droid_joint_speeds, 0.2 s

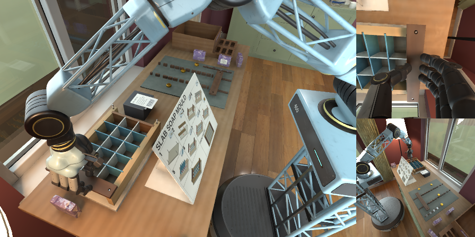R joints -2 59 26 74 -27 53 -43, 846 231 130, 0 1 -100, 25 97 1, 18, tips 0 -22 176, 30 19 178, 0 19 178, -30 19 178. Torso joints 603. Base. Camera 549 500 726, 4 -70 -72, -99 -12 6

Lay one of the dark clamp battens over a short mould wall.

[-0.01, 0.03, -0.01, 0.00, -0.01, -0.04, 0.01, 0.98, 0.000, 0.000, 0.000, 0.000, 0.000, 0.000, 0.000, 0.000, 0.000, 0.000, 0.000, 0.000, 0.000, 0.000, 0.000, 0.00]
